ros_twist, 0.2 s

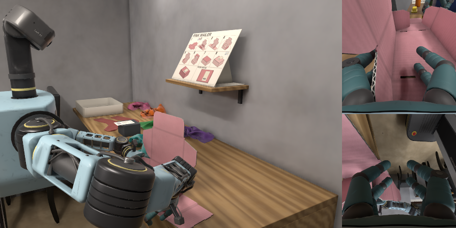R 354 -190 32, -9 54 -83, -99 -11 4, 28, tips 18 -22 131, 19 22 131, -19 22 131, -19 -21 131. L 465 92 32, 20 -95 -25, -98 -19 -8, 62, tips 18 39 131, 19 -39 131, -19 -39 131, -19 39 131. Base. Camera 42 -861 528, 47 85 -24, 87 -49 0

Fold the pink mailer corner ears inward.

right_twist: {linear: {x: 0.077, y: 0.086, z: 0.011}, angular: {x: -0.23, y: 0.12, z: -0.21}}
right_gripper: {position: 0.028}
right_thumb: {thumb_x: 0.000, thumb_y: 0.000, thumb_z: 0.000}
right_index: {index_x: 0.000, index_y: 0.000, index_z: 0.000}
right_middle: {middle_x: 0.000, middle_y: 0.000, middle_z: 0.000}
right_ring: {ring_x: 0.000, ring_y: 0.000, ring_z: 0.000}
left_twist: {linear: {x: 0.000, y: 0.000, z: 0.000}, angular: {x: 0.00, y: 0.00, z: 0.00}}
left_gripper: {position: 0.062}
left_thumb: {thumb_x: 0.000, thumb_y: 0.000, thumb_z: 0.000}
left_index: {index_x: 0.000, index_y: 0.000, index_z: 0.000}
left_middle: {middle_x: 0.000, middle_y: 0.000, middle_z: 0.000}
left_ring: {ring_x: 0.000, ring_y: 0.000, ring_z: 0.000}
cmd_vel: {linear: {x: 0.000, y: 0.000}, angular: {z: 0.00}}
